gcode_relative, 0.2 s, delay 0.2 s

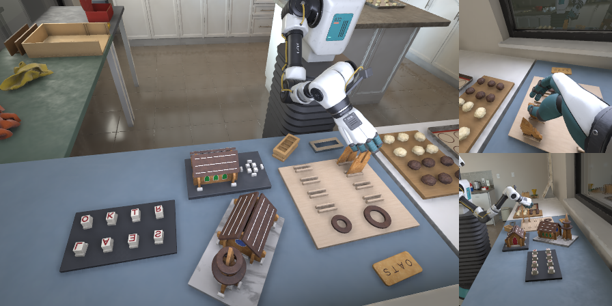R 627 -146 148, -2 65 -76, 100 3 0, 16, tips 15 32 125, 24 62 125, 7 62 125, -10 40 66, -21 39 60. Base. Camera 1072 -681 624, -69 17 -70, 20 98 4

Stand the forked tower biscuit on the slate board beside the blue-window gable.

G91 G1 X1.3 Y-1.8 Z0.2 A0.0 B0.0 C0.0 S16.2
